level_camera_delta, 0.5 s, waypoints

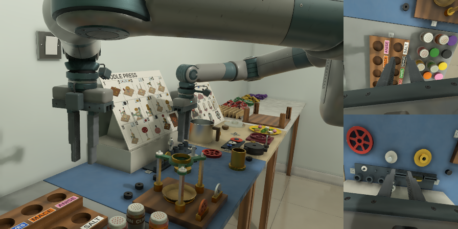R 65 344 1102, 0 100 0, -49 0 -87, 32. L -196 259 637, 0 100 0, 97 0 -24, 32. Base. Camera 449, 1 22 98, 100 -5 0

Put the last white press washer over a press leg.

R543556640500500500500 L500500501 B500500500
